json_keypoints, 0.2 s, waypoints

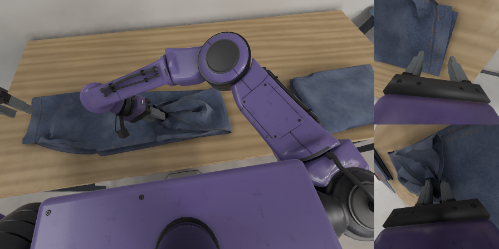R 379 57 836, 0 -64 -77, 0 77 -64, 23. L 461 540 870, 0 -15 -99, 0 99 -15, 61. Base. Head -9 66. Camera 109 -9 1347, 40 -6 -91, -15 -99 0
{"right": {"points": [379.2, 133.9, 927.8, 378.9, 40.3, 849.7, 379.0, 73.2, 822.1]}, "left": {"points": [460.5, 558.9, 989.0, 460.9, 580.3, 864.2, 460.6, 500.7, 876.6]}, "base": [0.0, 0.0, 0.000], "head": [-0.150, 1.150]}

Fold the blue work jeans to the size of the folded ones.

{"right": {"points": [379.7, 136.9, 929.0, 379.4, 41.8, 852.3, 379.5, 77.5, 822.2]}, "left": {"points": [460.4, 558.7, 989.2, 460.8, 580.1, 864.4, 460.5, 500.5, 876.8]}, "base": [-0.1, 0.0, 0.000]}
